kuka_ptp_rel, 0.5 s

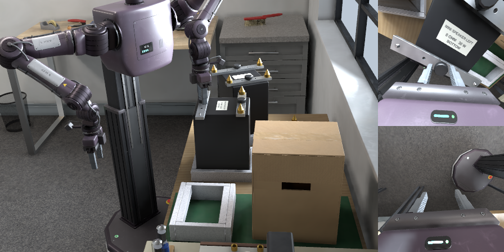R joints 79 113 -121 137 -55 -25 -115, 179 -369 890, 0 1 -100, -63 77 0, 70. L joints 130 17 -128 130 -48 16 -103, 332 68 1029, 0 0 -100, 88 -48 0, 43. Torso joints 810. Base. Camera 1546 -1173 1790, -65 61 -45, 71 70 -7

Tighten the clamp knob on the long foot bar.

L: PTP_REL {A1 -5.35, A2 3.27, A3 5.04, A4 -0.44, A5 -6.99, A6 -2.02, A7 55.95}
